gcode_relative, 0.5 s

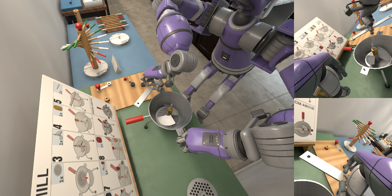R 560 -70 959, 1 0 -100, 28 -96 0, 11, tips 18 30 106, 18 66 108, 6 45 62, -10 43 56. L 637 222 1008, 0 0 -100, -54 84 0, 26, tips 15 -27 125, 23 -67 126, 6 -67 125, -10 -40 66. Base. Camera 823 220 1448, -35 -44 -83, -78 63 0

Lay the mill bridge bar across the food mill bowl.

T1 G91 G1 X0.8 Y75.0 Z19.3 A-0.3 B0.1 C29.5 S0.0
T2 G91 G1 X0.0 Y0.0 Z0.0 A0.0 B0.0 C0.0 S25.8
